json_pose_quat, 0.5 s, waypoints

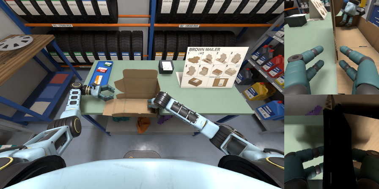R 458 -98 884, 39 0 -92, 1 100 1, 3, tips 19 -9 108, 19 11 108, -19 10 108, -19 -9 108. L 520 215 936, 5 -95 -31, -100 -3 -8, 34, tips 19 25 131, 19 -25 131, -19 -25 131, -19 26 131. Base. Head 0 55. Camera 123 1 1490, 57 0 -82, 0 -100 0
{"right": {"position": [0.458, -0.098, 0.884], "rotation": [0.201, 0.004, 0.980, 0.002], "gripper": 0.003, "thumb": [0.019, -0.009, 0.108], "index": [0.019, 0.011, 0.108], "middle": [-0.019, 0.010, 0.108], "ring": [-0.019, -0.009, 0.108]}, "left": {"position": [0.520, 0.215, 0.936], "rotation": [0.387, 0.561, -0.581, 0.445], "gripper": 0.034, "thumb": [0.019, 0.025, 0.131], "index": [0.019, -0.025, 0.131], "middle": [-0.019, -0.025, 0.131], "ring": [-0.019, 0.026, 0.131]}, "base": [0.000, 0.000, 0.000], "head": [-0.002, 0.959]}

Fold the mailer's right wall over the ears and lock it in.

{"right": {"position": [0.460, -0.099, 0.880], "rotation": [0.207, -0.001, 0.978, -0.002], "gripper": 0.000, "thumb": [0.019, 0.001, 0.100], "index": [0.019, -0.005, 0.094], "middle": [-0.019, -0.005, 0.092], "ring": [-0.019, 0.006, 0.095]}, "left": {"position": [0.523, 0.221, 0.937], "rotation": [0.359, 0.532, -0.622, 0.449], "gripper": 0.025, "thumb": [0.019, 0.020, 0.131], "index": [0.019, -0.020, 0.131], "middle": [-0.019, -0.021, 0.131], "ring": [-0.019, 0.020, 0.131]}}
